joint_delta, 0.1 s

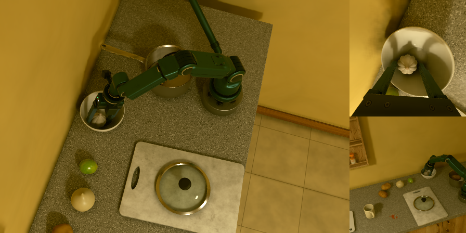R joints 9 50 71 -1 39 -82, 433 -115 39, 34 -7 -94, -90 28 -34, 62. Camera 653 499 1422, -29 -33 -90, -86 51 10

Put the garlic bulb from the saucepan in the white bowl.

R500494500500505500501
